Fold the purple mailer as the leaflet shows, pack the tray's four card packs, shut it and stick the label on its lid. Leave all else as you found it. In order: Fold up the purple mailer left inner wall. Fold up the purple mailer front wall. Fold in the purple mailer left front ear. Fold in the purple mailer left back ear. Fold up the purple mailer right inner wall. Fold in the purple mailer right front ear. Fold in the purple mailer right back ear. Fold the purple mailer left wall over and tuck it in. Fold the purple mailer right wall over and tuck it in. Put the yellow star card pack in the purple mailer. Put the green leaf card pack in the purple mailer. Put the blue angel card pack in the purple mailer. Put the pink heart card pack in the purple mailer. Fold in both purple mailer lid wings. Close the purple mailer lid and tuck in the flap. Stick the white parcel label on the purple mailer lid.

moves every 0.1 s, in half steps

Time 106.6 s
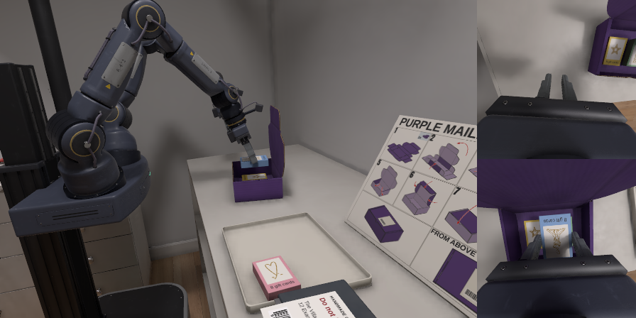C516 R511565487534594501503500400060e445456449 L491553551521598500503500400020e414451557

R498506606
R496504574
R496500542
R498498514
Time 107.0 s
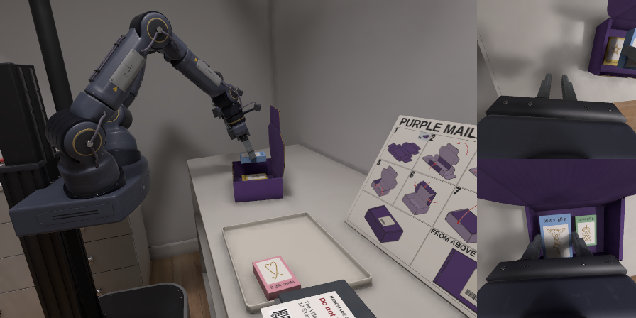C516 R511565502534594501503500400060e445461460 L491554551521598500503500400020e414451557

hold
R500498498
hold
R500516498
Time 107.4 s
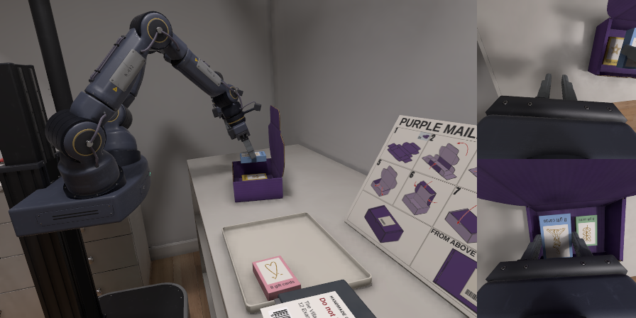C516 R511566502535594501504500400060e445461460 L491553551521598500503500400020e414451557

R500550498
R500566498
R500562498
R498544498
